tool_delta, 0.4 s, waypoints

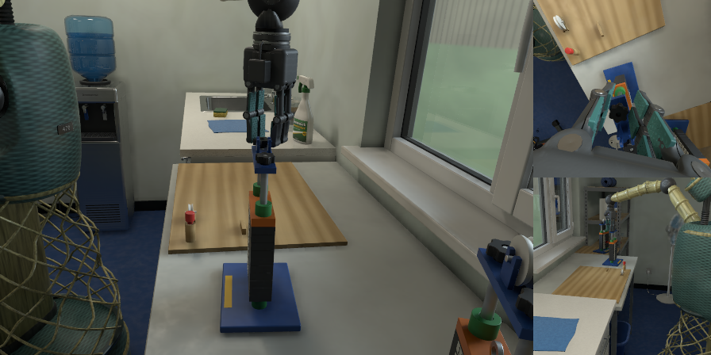R 9 178 711, 0 100 0, 88 0 -48, 34. Base. Camera 494, 1 35 94, 100 -4 0

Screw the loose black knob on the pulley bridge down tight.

R491486500499500390500
